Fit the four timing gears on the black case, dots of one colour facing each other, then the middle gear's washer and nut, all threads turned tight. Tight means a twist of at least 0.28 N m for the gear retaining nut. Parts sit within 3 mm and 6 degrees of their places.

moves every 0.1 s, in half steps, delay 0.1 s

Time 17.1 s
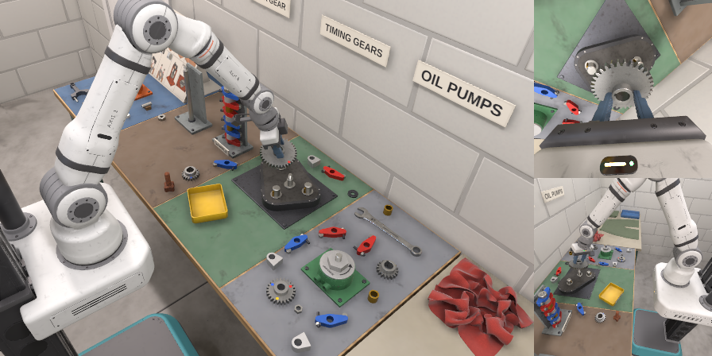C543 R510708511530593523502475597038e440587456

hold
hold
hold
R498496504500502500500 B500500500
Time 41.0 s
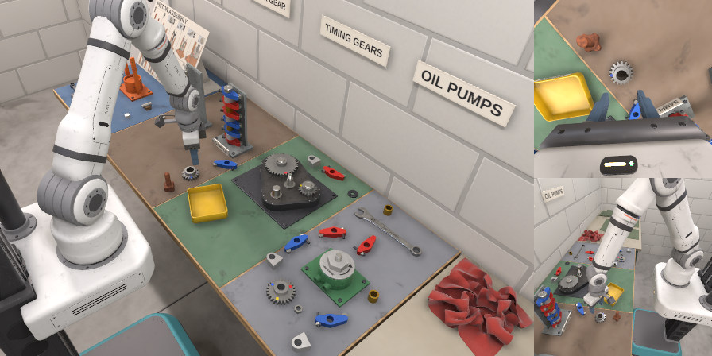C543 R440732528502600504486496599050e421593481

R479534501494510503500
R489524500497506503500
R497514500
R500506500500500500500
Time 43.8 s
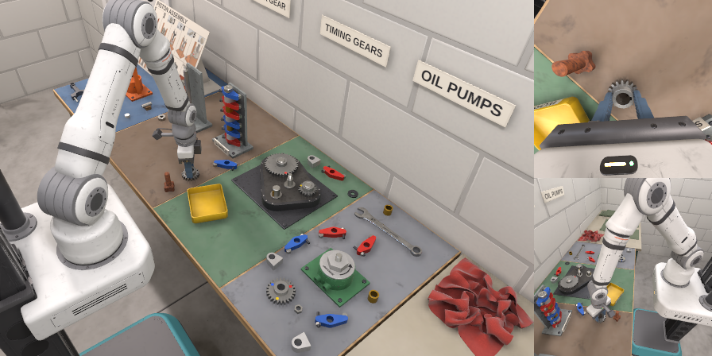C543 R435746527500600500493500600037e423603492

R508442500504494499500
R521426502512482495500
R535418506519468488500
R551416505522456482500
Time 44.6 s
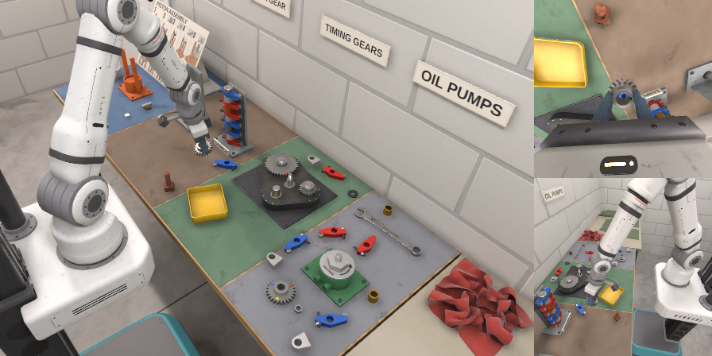C543 R450718529511597521453486587037e420585470

R578452484498444474500
R580464477494444473500
R580476472490444474500
R578486466488444476500
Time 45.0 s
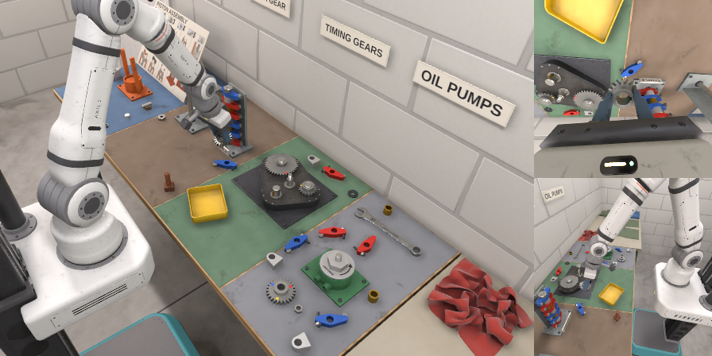C543 R467708526519594527420498560037e423581461

R574496462485446478500
R571504456482446478500
R570512454479444481500
R567518451476444486500
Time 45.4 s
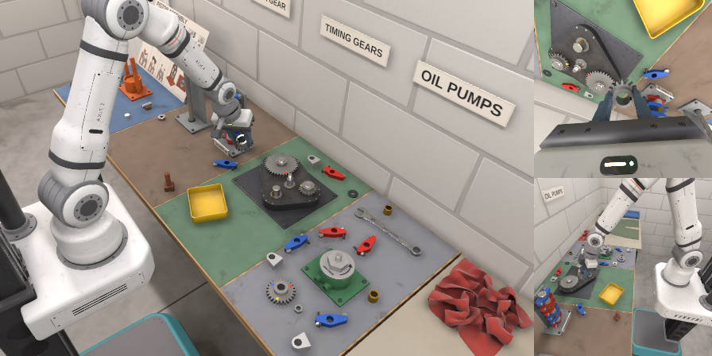C543 R483707518523594526404517524037e428582458

R563526450473444492500
R557528450473446498500
R553532451473448503500
R545532458474454510500
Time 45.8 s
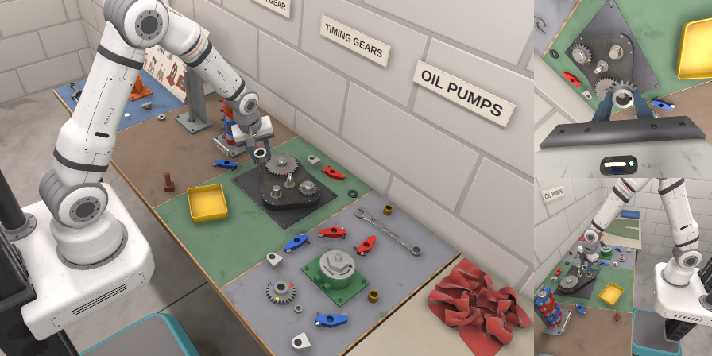C543 R496712508520596518405524480037e438586457

R537532463478458515500
R528532471481464515500
R522534477485472514500
R515536484488478511500
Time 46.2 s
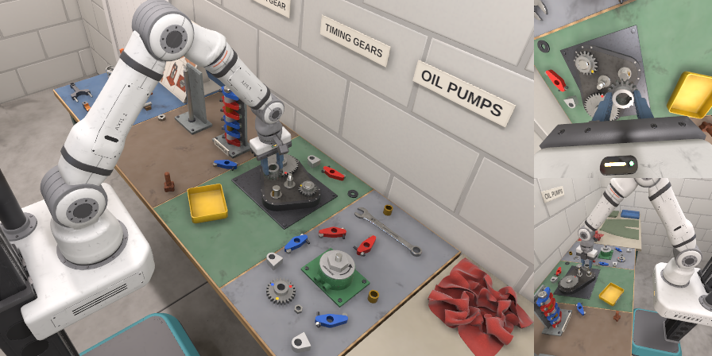C543 R505720500507600506415509448037e449593459

R509536489494484508500
R503528494
R501516499499498501500
R499506499
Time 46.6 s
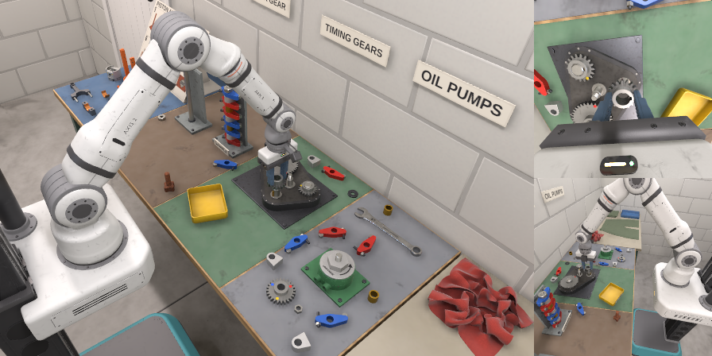C543 R507727498500600501421501438037e455600461

hold
R500498500
R500498500
hold
R499502499
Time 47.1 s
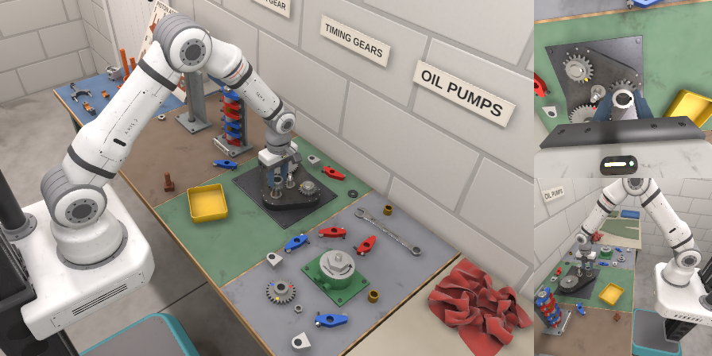C543 R507728497500600501421501438037e456601462

R499504499
R500508500
R500510500
R500510500
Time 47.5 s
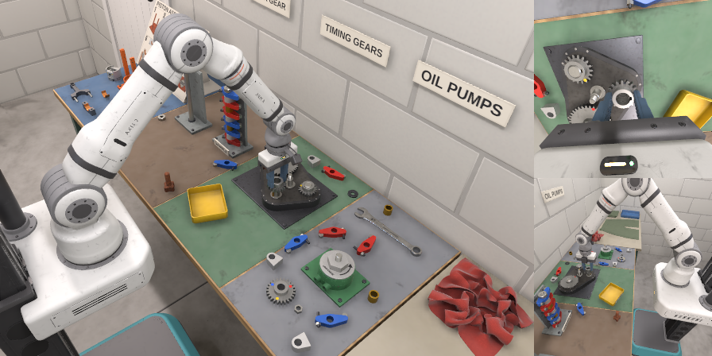C543 R507729497500600501421501438037e457601462

R499510499
R500510500
R500510500
R500508500
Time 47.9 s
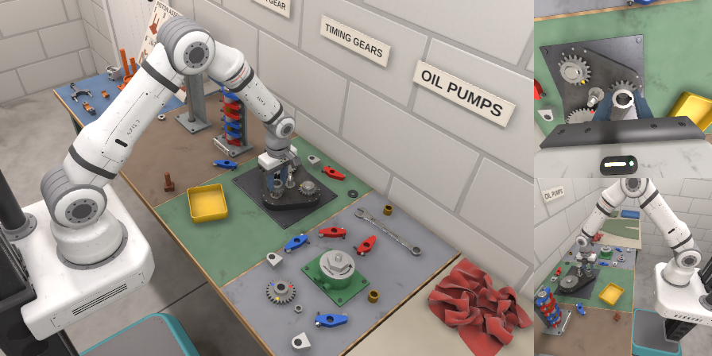C543 R507732497500600501421500438037e458603463

R500508500
R500510500
R500510500
R500510500
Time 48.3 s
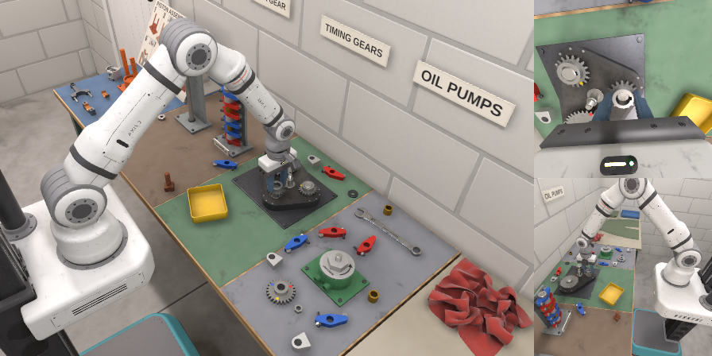C543 R507734497500600501421500438037e459604464

R500510500
R500510500
R500508500
R500504500
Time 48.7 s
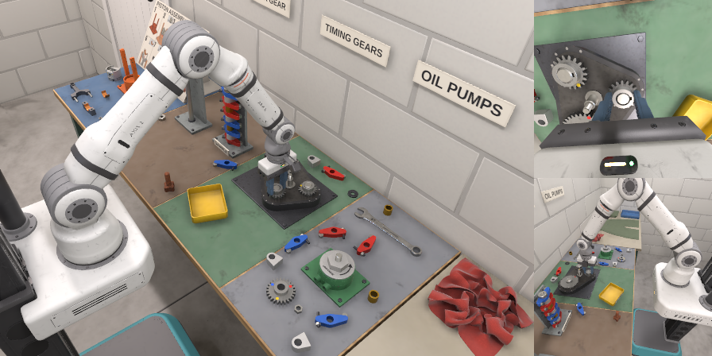C543 R507737497500600501421500438037e460605464

hold
hold
R500502500500500500513
R500500500
hold
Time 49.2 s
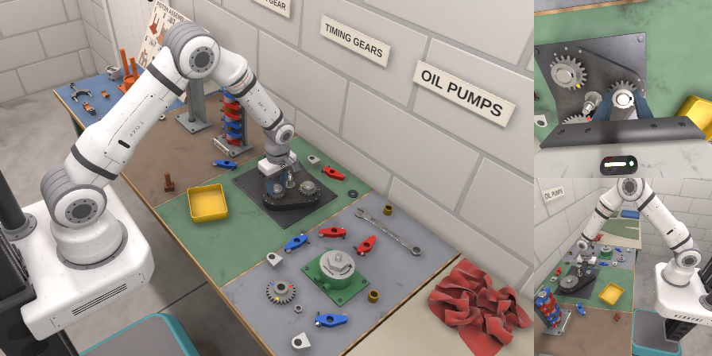C543 R507737497501600500421501438037e460606465

hold
hold
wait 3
R500490500
R501480499
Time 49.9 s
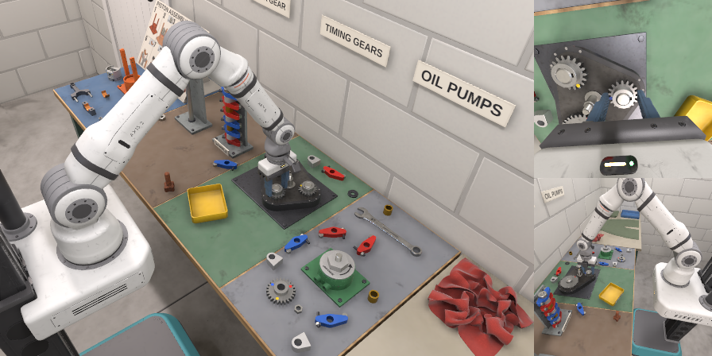C543 R507737497500600500421501438050e460606464

R500464494501502499500
R500450489503508494500
R505444473509518489500
R511446457512528483500
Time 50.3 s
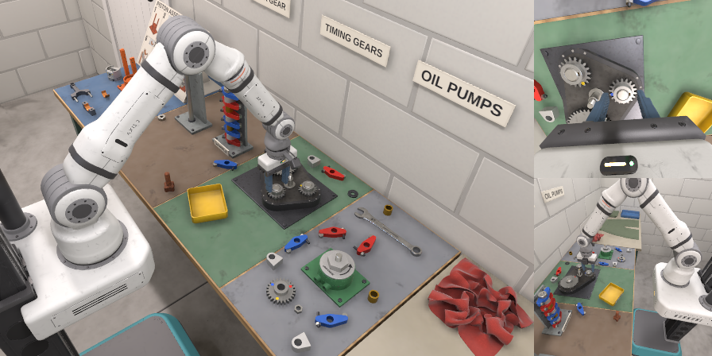C543 R507730496502600501420503440050e457601462

R519452436516538479500
R523456424518546478500
R526460413516552479500
R525466406515554486500
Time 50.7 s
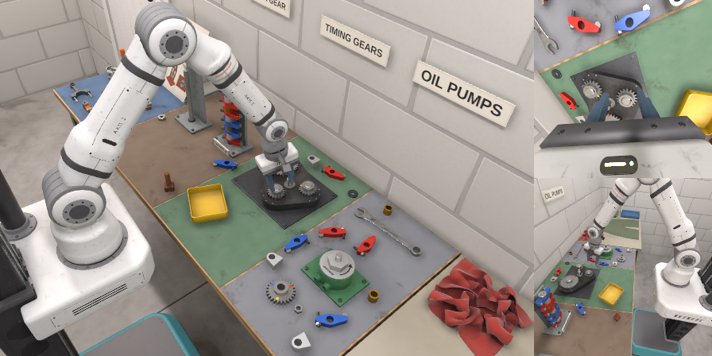C543 R511720484518598510409520464050e450590450

R522476400513556493500
R518484396511558498500
R511494394510558502500
R504506393508558506500
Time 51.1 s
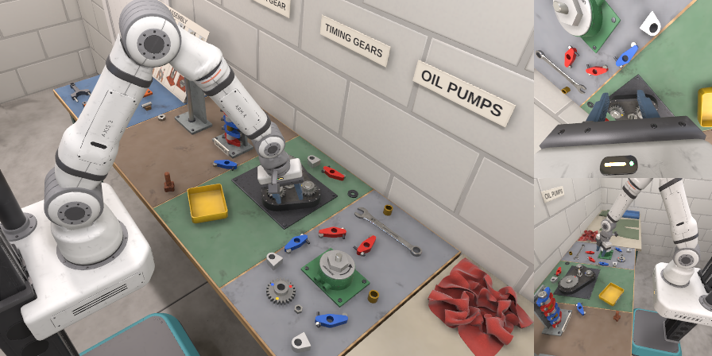C543 R516714463528595511404528506050e446585439

R497520394507558510500
R488532396505556512500
R482542399504554516500
R479546404503552521500
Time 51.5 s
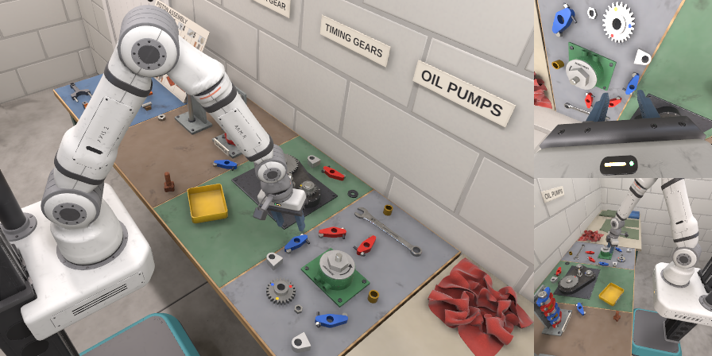C543 R516718441526597505414520547050e449585430

R480548417502548523500
R480548431502542523500
R482546446502534520500
R486544456501528516500
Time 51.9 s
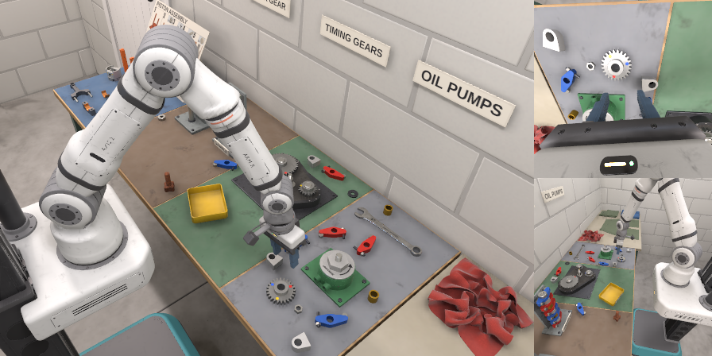C543 R512728423511599501434507575050e457591422

R490542468501520513500
R492538480500514508500
R496528490500506506500
R499518496
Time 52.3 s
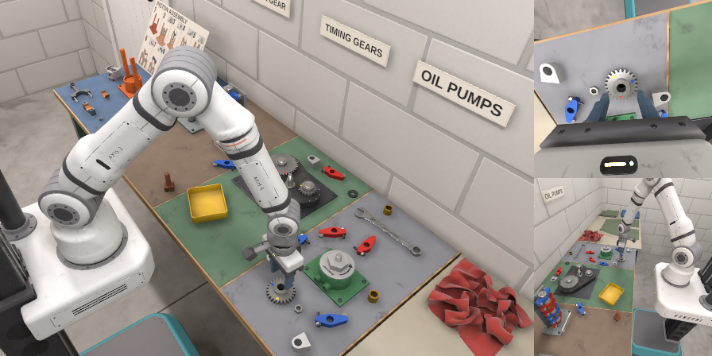C543 R510737416501600500446500584050e465597417

R500508500500500500500
hold
hold
hold
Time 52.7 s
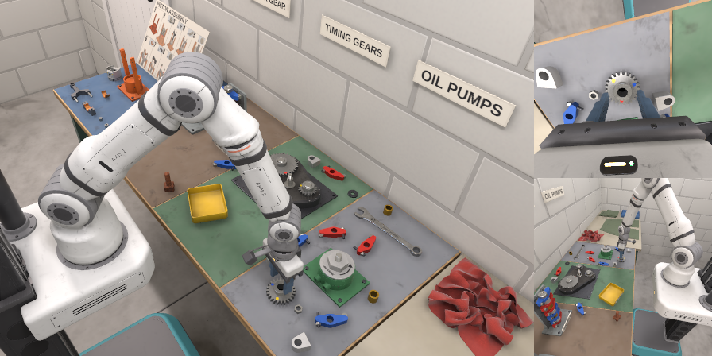C543 R510740415500600500447500585050e466599417

R501504499
R503510500
R503520500
R503526500
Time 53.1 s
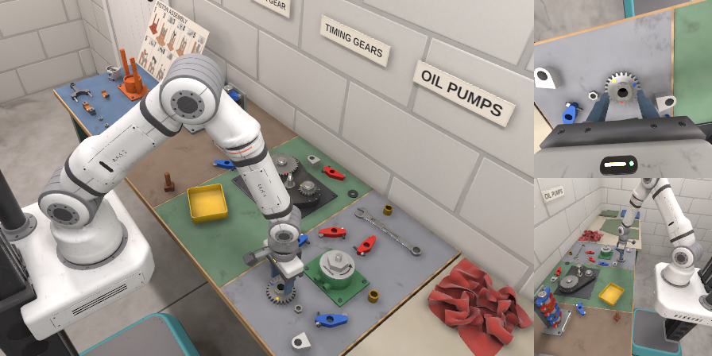C543 R510741415500600500447500585050e467600417

R501524499
R499520499
R500514500
R500510500
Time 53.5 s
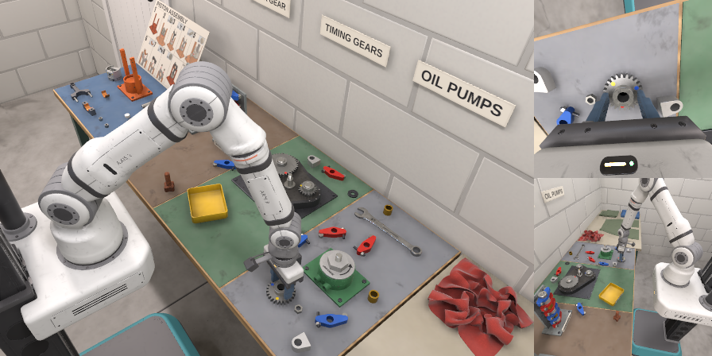C543 R510746415500600500447500585050e470603417

hold
hold
R500498500500500500478
hold
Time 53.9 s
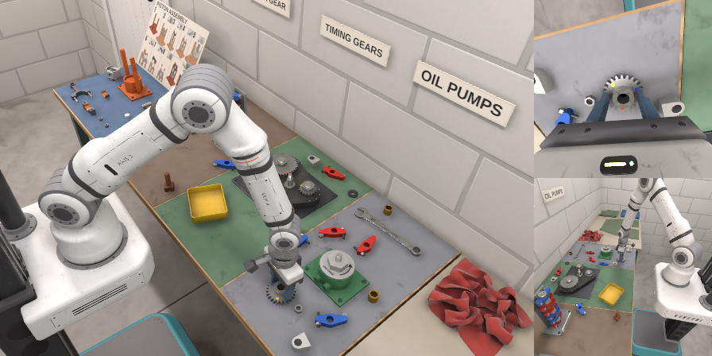C543 R510747415500600500447500585050e471604416

R500500500
hold
hold
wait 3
R500492500
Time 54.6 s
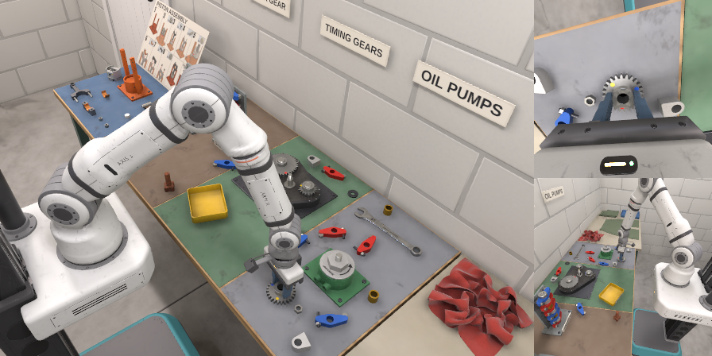C543 R510747415500600500447500585037e471604416

R500480500
R501460504499498499500
R502442511499494496500
R510426532499486487500
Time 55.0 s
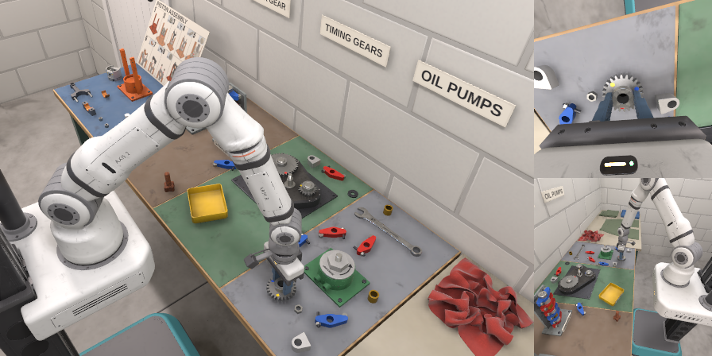C543 R511742416501600500446500584037e469601417

R518420554498474480500
R525422583498462474500
R530426603498452472500
R531436616498448474500
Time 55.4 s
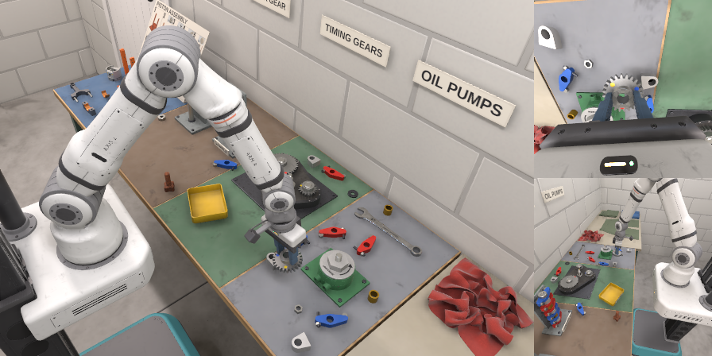C543 R515726429516599501430511571037e457591424

R529446623498446477500
R524460631498444483500
R519470635495442488500
R512480636492440494500
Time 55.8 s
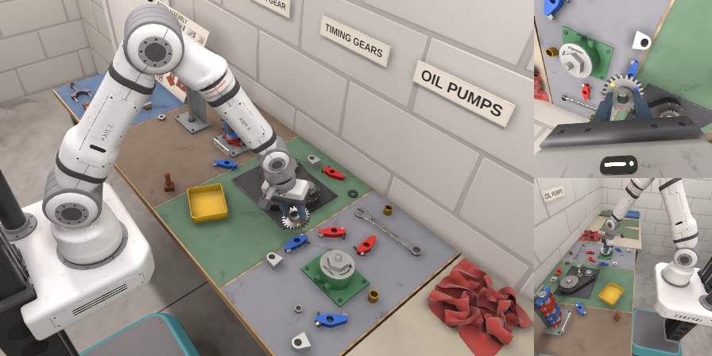C543 R520716456529596508410524538037e449586435

R506490636492440500500
R501498633490444507500
R497504626487446515500
R496510613485452519500
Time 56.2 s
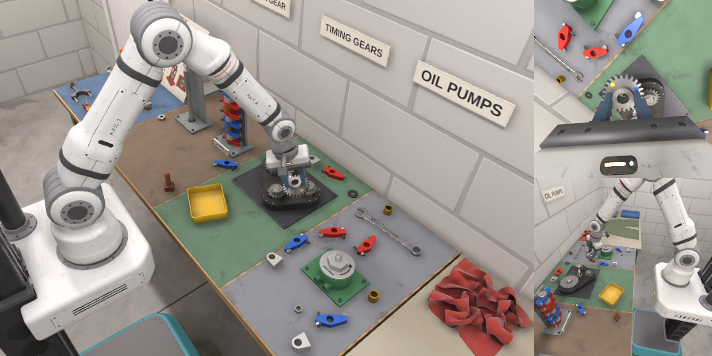C543 R520714484522597511403523496037e450589447

R495514597485458519500
R494518579487466518500
R495520562489472518500
R497526544491480514500
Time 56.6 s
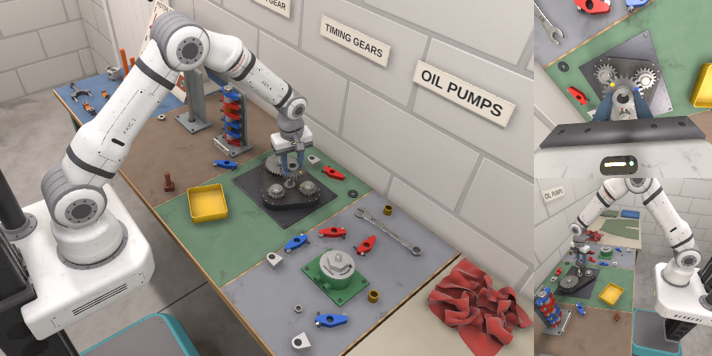C543 R518718504506600504406507466037e455599460

R498530530494486508500
R498524515
R498514504500498503500
R499504499
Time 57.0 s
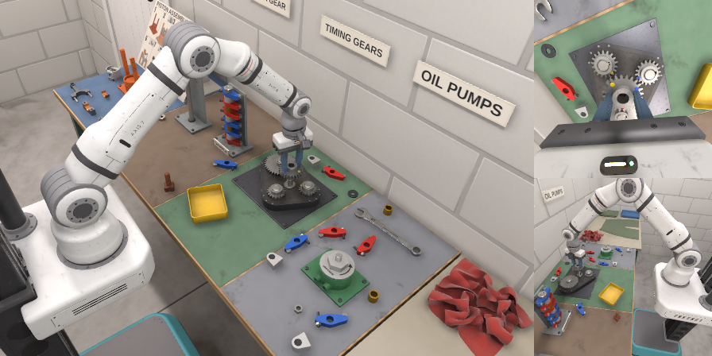C543 R518724509500600501409500458037e459606466

hold
hold
hold
R500498500
R500502500
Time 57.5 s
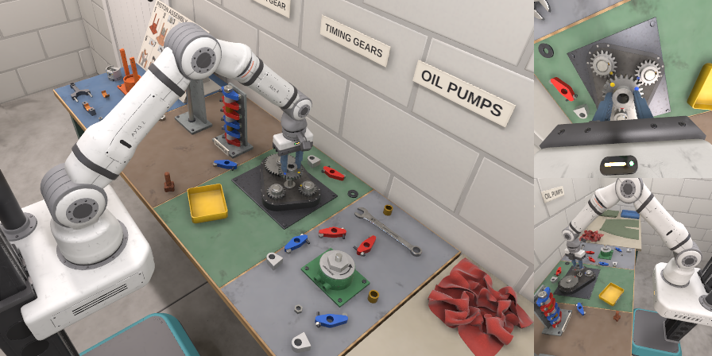C543 R518725509499600501409500458037e460607466

R499504501
R497506500
R499508499
R499508499
